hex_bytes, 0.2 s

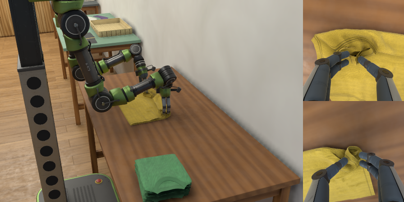R 52 837 1641, 0 100 0, 13 0 -99, 27, tips 0 -22 145, 12 21 147, -12 21 146. L -56 830 1902, 13 99 4, 31 0 -95, 20, tips 0 19 146, 12 -18 147, -12 -18 147. Base. Camera 876, -1 43 90, 100 3 0

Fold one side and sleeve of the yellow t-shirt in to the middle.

8027F784980A7F47C4C8A800800800800800800800800800800800800800800800D74800800800800800800800800800800800800
